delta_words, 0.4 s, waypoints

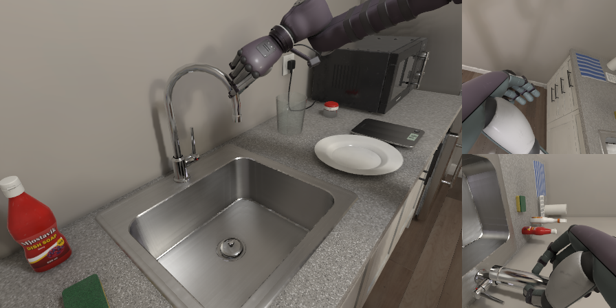R -1 210 680, -61 71 35, -50 0 -87, 7, tips 16 24 139, 15 57 140, 7 37 67, -9 36 58, -23 35 52. L 431 54 -92, -55 61 57, 46 -36 82, 114, tips 15 24 137, 21 -109 141, 4 -109 141, -13 -110 136, -28 -111 118. Camera 1406, -3 50 87, 100 6 0

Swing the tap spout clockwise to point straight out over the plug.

R left 19 up 1 near 50 cw 7 close 7t500515496i502486494m500500499r500500500l500500500 L right 0 tipaway 0
